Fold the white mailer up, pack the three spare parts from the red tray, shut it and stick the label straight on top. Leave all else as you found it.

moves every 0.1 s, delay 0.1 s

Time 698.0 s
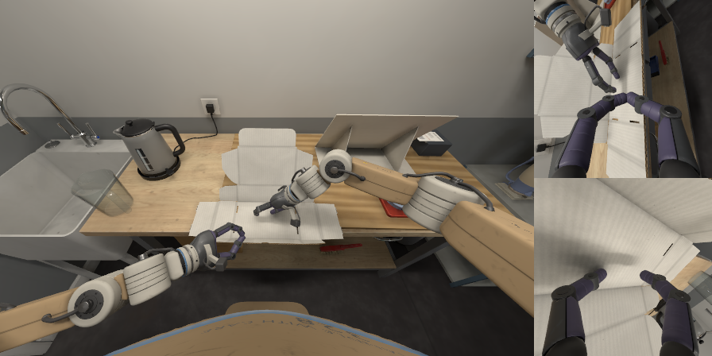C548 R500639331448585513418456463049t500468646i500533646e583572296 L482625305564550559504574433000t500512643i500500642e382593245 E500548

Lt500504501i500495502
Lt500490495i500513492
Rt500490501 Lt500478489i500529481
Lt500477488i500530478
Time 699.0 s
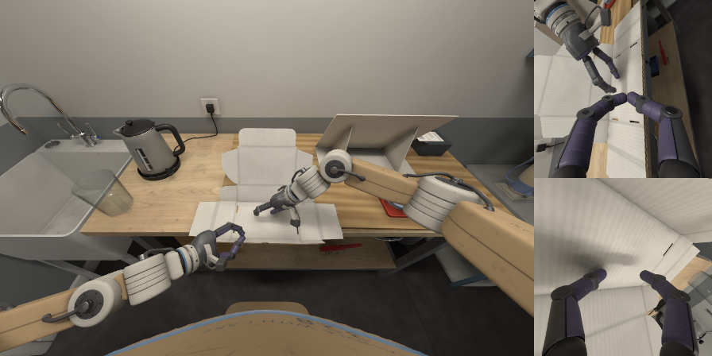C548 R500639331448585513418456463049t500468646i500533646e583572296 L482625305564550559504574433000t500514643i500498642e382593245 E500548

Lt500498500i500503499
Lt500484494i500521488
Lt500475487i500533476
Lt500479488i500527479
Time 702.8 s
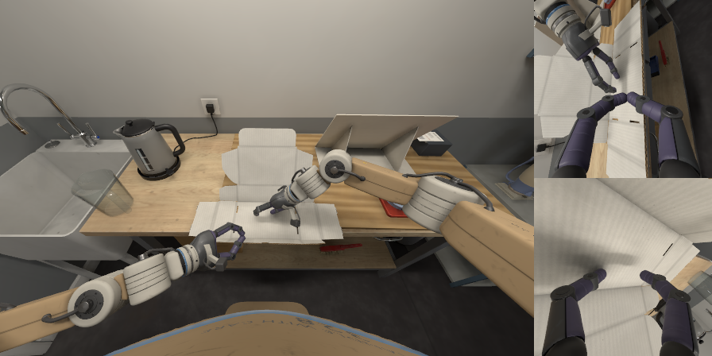C548 R500639331448585513418456463049t500467646i500533646e583572296 L482625305564550559504574433001t500515643i500497643e382593245 E500548

Lt500496499i500505498
Lt500483492i500522486
Lt500475487i500533476
Lt500480489i500526480
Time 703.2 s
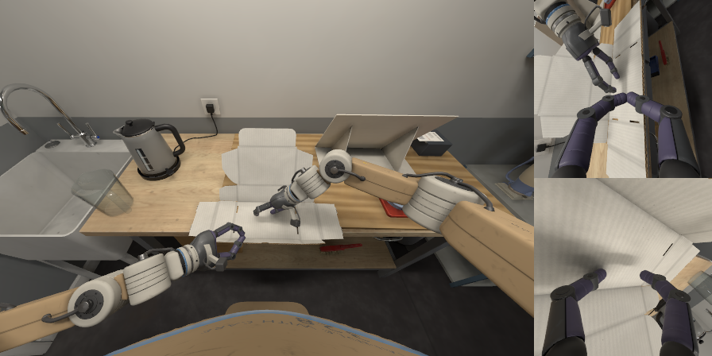C548 R500639331448585513418456463049t500467646i500533646e583572296 L482625305564550559504574433000t500511642i500501641e382593245 E500548

Lt500487494i500518489
Rt500490502 Lt500494497i500509495
Lt500501500i500501500
Lt500507502i500492504
hold
Lt500502500i500497501
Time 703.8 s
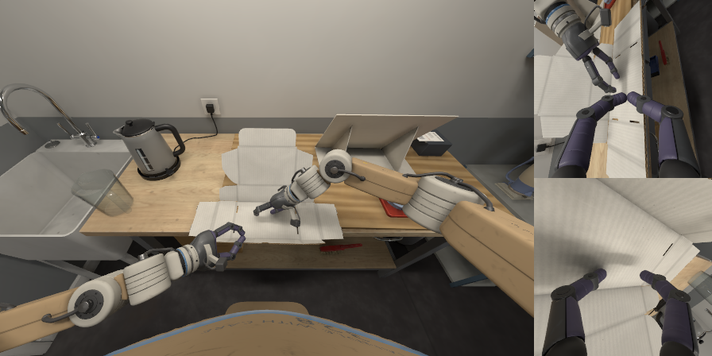C548 R500639331448585513418456463049t500467646i500533646e583572296 L482625305564550559504574433005t500517644i500495644e382593245 E500548

Lt500488495i500516491
Lt500477489i500530479
Lt500478489i500530478
L500496500503504501500t500485492i500521485
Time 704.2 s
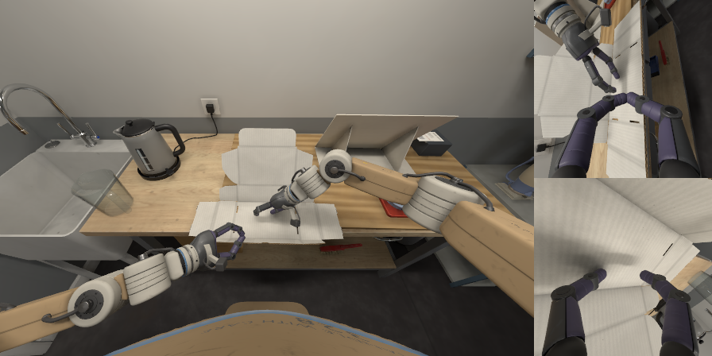C548 R500639331448585513418456463049t500467646i500533646e583572296 L482625305564550559504574433000t500511642i500501641e382593245 E500548

L499491502507510503500t500503500i500497499
L496490505509513505500t500522503i500470505
L494491508510514505500t500527504i500462506
L491493511510515505500t500521503i500469505
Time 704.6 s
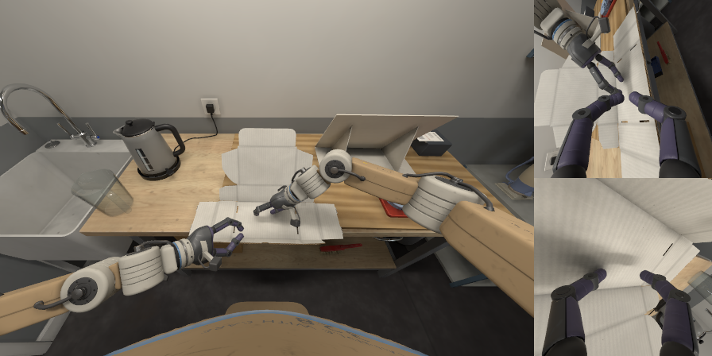C548 R500639331448585513418456463049t500467646i500533646e583572296 L481621307570547554489582443033t500529645i500479646e377586250 E500548

L489496514510515505500t500508501i500485501
L488498517510515505500t500501500i500496500
L487500519510515505500t500499500
L485501520509515505500t500498500i500501500
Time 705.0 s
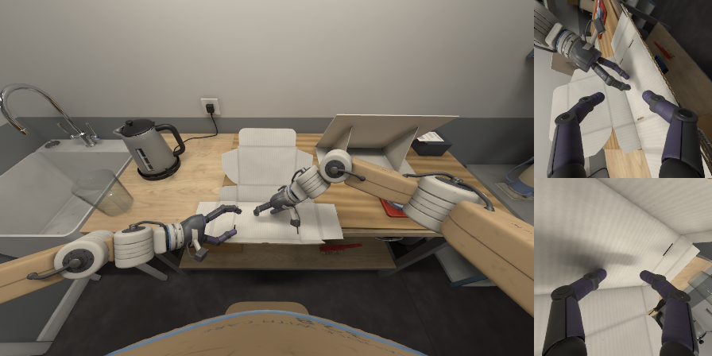C548 R500639331449585513418456463049t500467646i500533646e583572296 L476621313577545545474587458056t500537646i500465647e374580254 E500548

L483503522509514505500
L483504524510514505500
L483505525510515505500t500499500i500501500
L483505525510515505500
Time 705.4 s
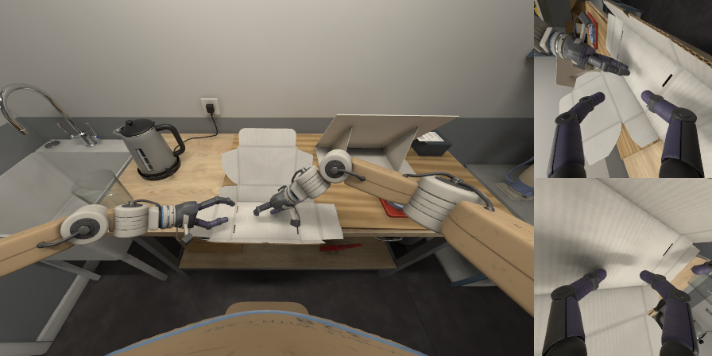C548 R500639331449585513418456463049t500467646i500533646e583572296 L469623323583545534461589478053t500535646i500465647e373575259 E500548

L481506526510514505500t500499500
L482506526509514505500t500499500i500501499
L482506525509514505500
L482505525510514505500i500501500
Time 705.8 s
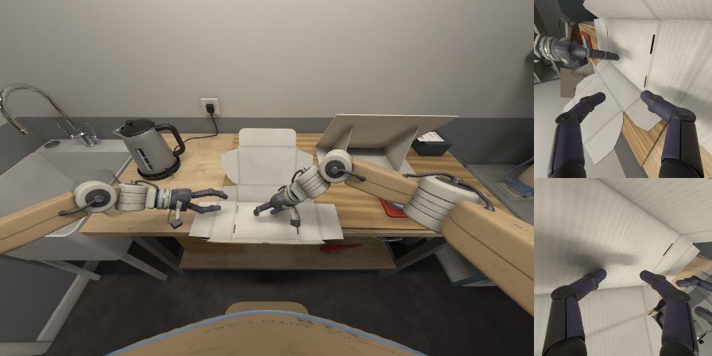C548 R500639331449585513418456463049t500467646i500533646e583572295 L460626335586547521452587503051t500534646i500467646e379572271 E500548

L483505524510514505500
L484504524510514506500
L485503523510514506500
L496504524507510504500
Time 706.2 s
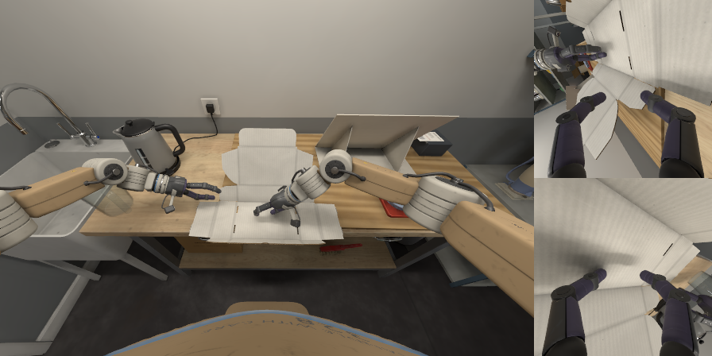C548 R500639331449585513418456463049t500467646i500533646e583572295 L452629345586550510449582527051t500534646i500467647e390565286 E500548

L513509526503504502500
Rt500490501 L525512517501501502500
L528509501
L522503485
